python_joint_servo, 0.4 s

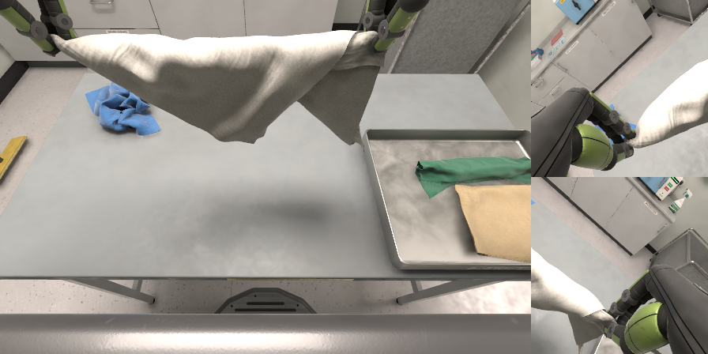R joints 125 42 -72 122 98 -101 77, 353 -115 1182, 1 1 -100, 100 9 1, 0, tips 18 32 123, 23 45 124, 5 43 123, -10 43 56, -22 42 51. L joints 133 63 -82 123 102 -95 55, 356 220 1179, 0 0 -100, -99 15 0, 0, tips 15 -35 126, 27 -49 125, 6 -50 127, -10 -43 56, -22 -41 51. Torso joints 371. Base. Head 0 58. Camera 90 1 1325, 53 0 -85, 0 -100 0
right.servo_j([2.177, 0.729, -1.260, 2.125, 1.703, -1.770, 1.346])
right.gripper.move(0.000)
right.move_thumb(0.018, 0.032, 0.123)
right.move_index(0.023, 0.045, 0.124)
right.move_middle(0.005, 0.043, 0.123)
right.move_ring(-0.010, 0.043, 0.056)
right.move_little(-0.022, 0.042, 0.051)
left.servo_j([2.316, 1.098, -1.440, 2.150, 1.774, -1.652, 0.956])
left.gripper.move(0.000)
left.move_thumb(0.015, -0.035, 0.126)
left.move_index(0.027, -0.049, 0.125)
left.move_middle(0.006, -0.050, 0.127)
left.move_ring(-0.010, -0.043, 0.056)
left.move_little(-0.022, -0.041, 0.051)
torso.move(0.371)
base.move(0.000, 0.000, 0.000)
head.move(0.000, 1.012)

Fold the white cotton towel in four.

right.servo_j([2.233, 0.703, -1.280, 2.060, 1.734, -1.773, 1.318])
right.move_thumb(0.018, 0.057, 0.113)
right.move_index(0.019, 0.034, 0.119)
right.move_middle(0.004, 0.034, 0.118)
right.move_little(-0.021, 0.041, 0.051)
left.servo_j([2.283, 1.123, -1.438, 2.181, 1.773, -1.586, 0.998])
left.move_thumb(0.019, -0.069, 0.111)
left.move_index(0.020, -0.035, 0.119)
left.move_middle(0.005, -0.033, 0.117)
left.move_ring(-0.010, -0.044, 0.055)
